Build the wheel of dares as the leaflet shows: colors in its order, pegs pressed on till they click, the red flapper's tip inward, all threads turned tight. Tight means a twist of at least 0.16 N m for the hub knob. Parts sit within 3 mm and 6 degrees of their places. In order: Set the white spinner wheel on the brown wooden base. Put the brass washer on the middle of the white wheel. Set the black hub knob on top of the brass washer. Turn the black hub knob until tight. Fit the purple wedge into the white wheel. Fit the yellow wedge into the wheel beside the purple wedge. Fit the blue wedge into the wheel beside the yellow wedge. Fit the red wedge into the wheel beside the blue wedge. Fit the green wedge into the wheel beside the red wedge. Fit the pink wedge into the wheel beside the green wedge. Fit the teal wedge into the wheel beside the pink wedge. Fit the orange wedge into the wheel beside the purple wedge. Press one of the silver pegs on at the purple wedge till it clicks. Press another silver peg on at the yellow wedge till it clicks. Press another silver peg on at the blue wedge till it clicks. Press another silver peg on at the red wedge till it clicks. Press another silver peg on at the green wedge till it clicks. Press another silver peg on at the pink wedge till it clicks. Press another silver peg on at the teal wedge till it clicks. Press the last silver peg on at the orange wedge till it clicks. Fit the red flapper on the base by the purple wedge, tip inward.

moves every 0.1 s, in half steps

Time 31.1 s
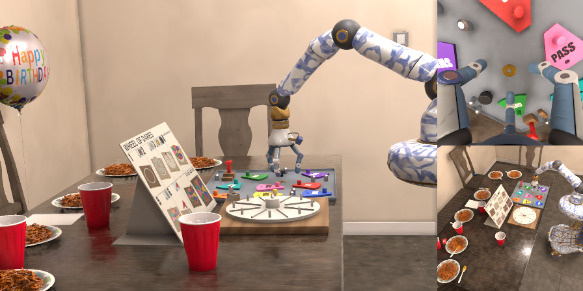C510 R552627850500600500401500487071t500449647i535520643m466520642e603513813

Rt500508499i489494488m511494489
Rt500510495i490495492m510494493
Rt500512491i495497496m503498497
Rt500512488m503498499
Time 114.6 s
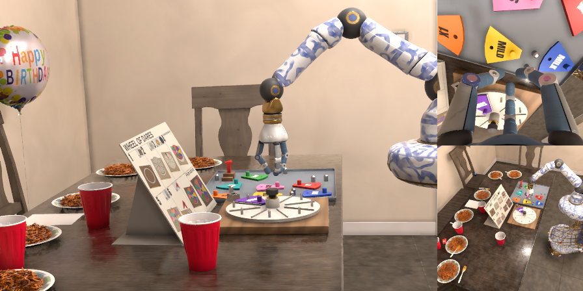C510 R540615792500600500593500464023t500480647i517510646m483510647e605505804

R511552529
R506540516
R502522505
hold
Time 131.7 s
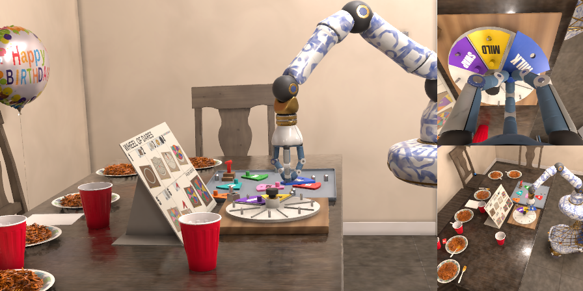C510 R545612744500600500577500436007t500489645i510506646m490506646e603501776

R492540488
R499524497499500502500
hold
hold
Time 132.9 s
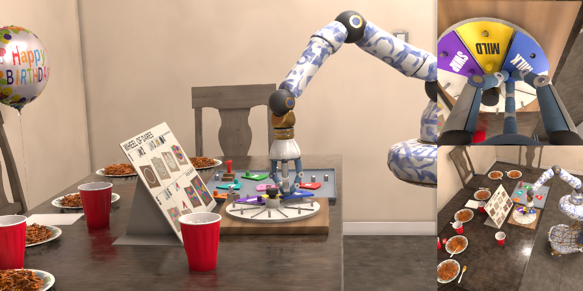C510 R544620743502600498578497437007t500489645i510506646m490506646e598507776

R501514503
R501512503
R500510500t500523485i470484476
R500508500
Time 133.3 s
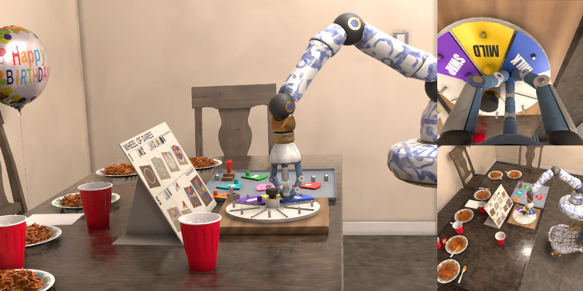C510 R544623743502600498578497437007t500489645i510506646m490506646e597509776

R498506499
hold
hold
hold
Rt500512493i483491490m517490489
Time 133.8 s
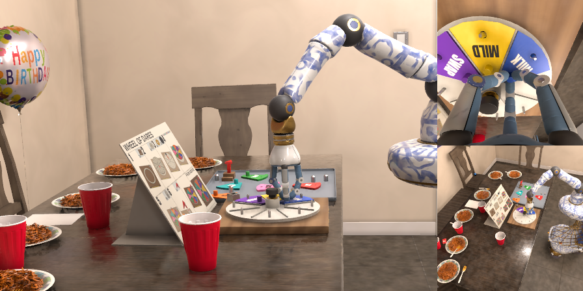C510 R544624743502600498578497437007t500489645i510506646m490506646e597509776

Rt500501500i499500500m501500500
Rt500499500i501500500m499500500
Rt500499500i501501500m499501500
Rt500498499i501501499m499501499
Rt500498499i502501499m499501499
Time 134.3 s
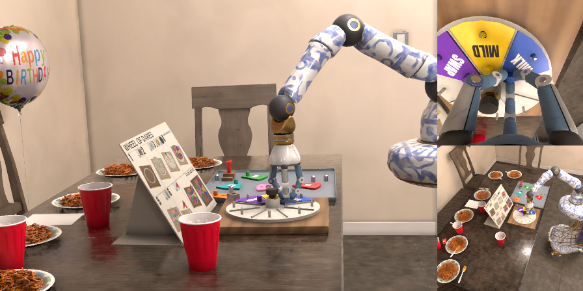C510 R544624743502600498578497437013t500486645i512507646m487508646e597509776

Rt500497499i503502499m497501499
Rt500498500i502501500m498501500
Rt500498501i502501501m497501501
Rt500498501i502501501m498501501
Rt500498501
Rt500498501m499501500
hold
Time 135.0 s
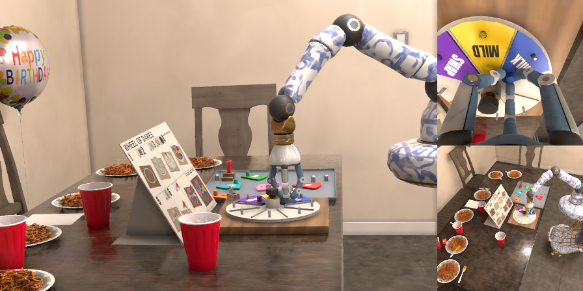C510 R544624743502600498578497437022t500481647i516509646m483509646e597509776

Ri501500500
hold
R500498500
R500494500
R500486500
R502482501
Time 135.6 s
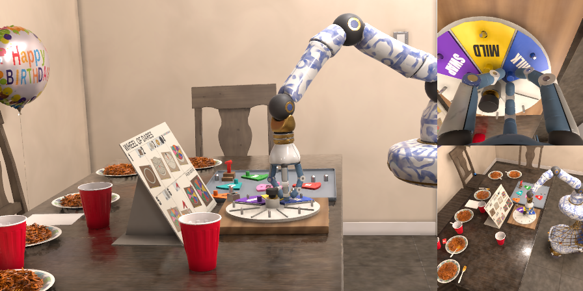C510 R544623743502600498578497437022t500481647i517509646m483510646e597508776

R501470503t500499500
R503454508
R506446529500504500500
R514448561500510500500
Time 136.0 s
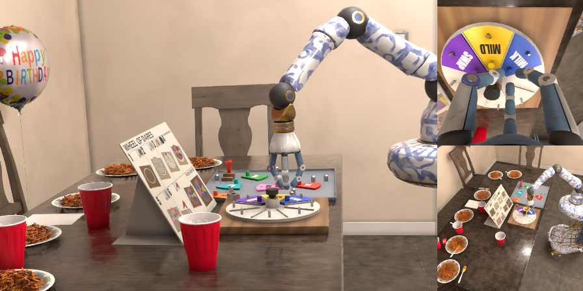C510 R545614746502600498577498436023t500480647i517509646m483510646e601503778

R520456591501518498500
R524468606503528499500
R525480613503534499500
R525490617503540499500e536472536
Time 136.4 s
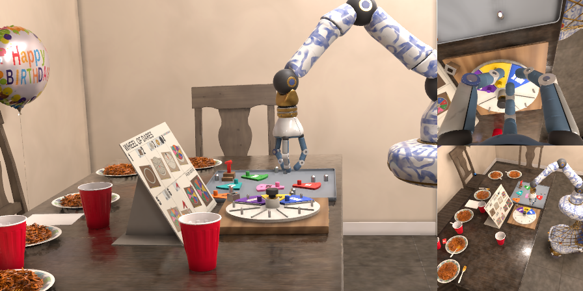C510 R550607767501600499564499423023t500480647i517509646m483510646e610494788

R525498617501544498500e531478534
R523500616500546500500
R525500617502546501500
R525500617503546499500
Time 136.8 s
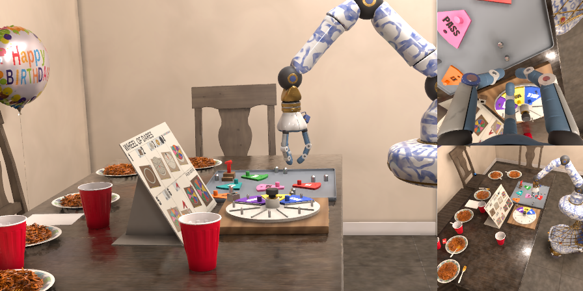C510 R555606792500600499535499406023t500480647i517509646m483510646e617490796

R526502616503544499500
R523506616502542501500
R521524607502538501500
R519550588502530501500
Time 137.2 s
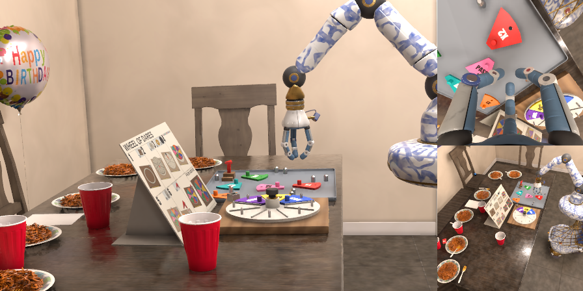C510 R561609816500600500504500400023t500480647i517509646m483510646e620490804

R515564564500522500500
R511562547500512500500
R506554534502506501500
R504544520
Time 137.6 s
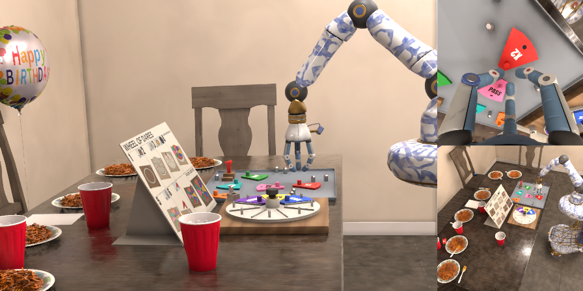C510 R564622828500600500493500400023t500480647i517509646m483510646e615498812

R502528510
R501512503
hold
hold
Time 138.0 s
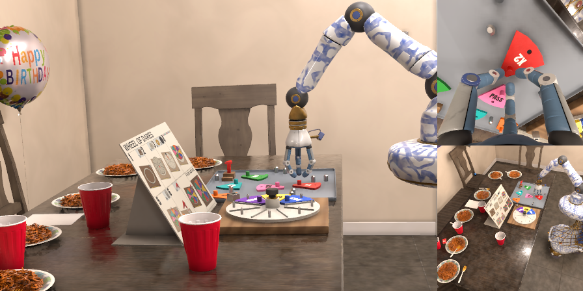C510 R564626829500600500493500400023t500480647i517509646m483510646e614500813

hold
R499510502t500501500
R501520503500502500500
R502522501
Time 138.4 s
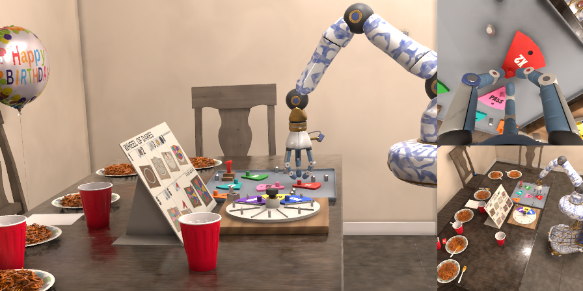C510 R564628829500600500492500400022t500481647i517509646m483510646e613501813

R500518500
R500514500
R500510500
hold
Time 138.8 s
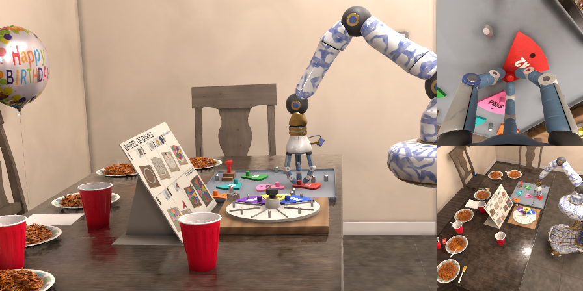C510 R564631829500600500492500400022t500481647i517509646m483510646e611503814

hold
R500500500t500503500i498499500m502499500
Rt500505500i496498500m504498500
Rt500505500
Rt500505500i496498500m504498500
